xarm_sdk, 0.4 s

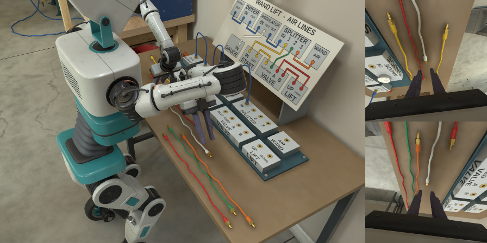R 314 -299 880, -5 -56 -83, 99 -10 1, 27. L 355 138 879, 6 56 -83, -100 8 -1, 27. Base. Camera -276 -1005 1783, 42 62 -67, 83 -55 0
right.set_servo_cartesian([313.6, -299.5, 879.6, 179.2, 34.0, 83.7])
right.set_gripper_position(181)
left.set_servo_cartesian([355.5, 137.7, 879.0, -179.2, 34.2, -94.4])
left.set_gripper_position(179)
base.move(0.0, 0.0, 0.0)

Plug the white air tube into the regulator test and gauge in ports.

right.set_servo_cartesian([311.2, -301.3, 877.5, 179.8, 34.9, 84.5])
left.set_servo_cartesian([353.0, 136.7, 877.2, -179.9, 35.1, -95.5])
base.move(0.0, 0.1, 0.0)
